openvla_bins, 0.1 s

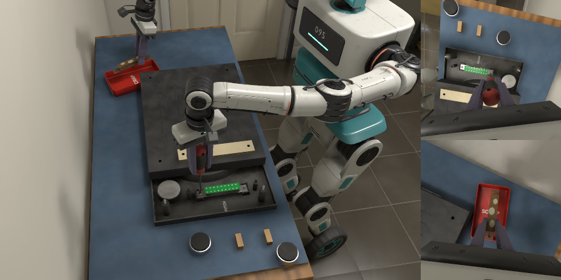R -263 -301 1511, -21 73 65, -44 -66 60, 23. L -28 69 1095, -1 68 74, -87 35 -34, 32. Base. Camera 1020, 1 -67 -74

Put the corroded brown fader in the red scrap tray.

128 132 131 128 128 128 31 128 128 128 128 142 144 37 128 128 128
